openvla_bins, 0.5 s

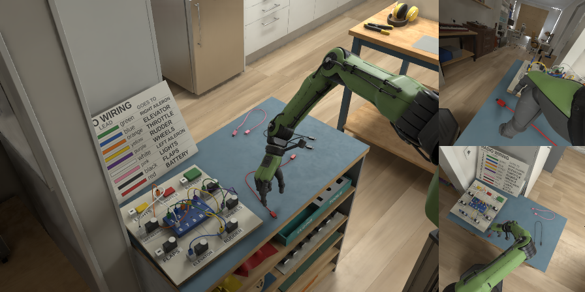R 175 166 1341, 20 90 39, -71 41 -58, 48, tips 15 3 123, 15 90 125, 6 43 74, -10 40 66. Base. Camera 1941, -4 -75 -66

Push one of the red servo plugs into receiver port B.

123 150 122 155 148 137 42 129 143 118 129 111 119 128 128 128 128 128 128 128 128 128
